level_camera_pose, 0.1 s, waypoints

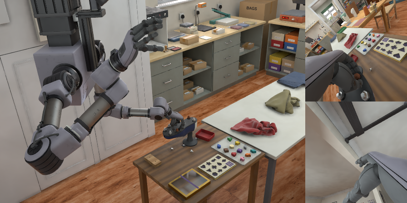R 1 260 944, 98 -11 15, -3 -90 -44, 96, tips 15 -12 123, 26 105 124, 5 106 125, -16 106 122, -40 102 103. L 82 1043 1621, -2 100 1, -91 -1 -42, 24, tips 15 -28 124, 22 -66 125, 5 -66 125, -11 -40 66, -27 -38 60. Base. Camera 1232, -3 46 89, 100 7 0
R500565486598489515497410456096t500500500i500500500m500500500r500500500l500500500 L521761655498600501409499458024t500500500i500500500m500500500r500500500l500500500 B500500500

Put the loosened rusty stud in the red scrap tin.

R500565486598490515497411455096 L521761655499600501414499551024t499501500i501499499m500499500l500500499
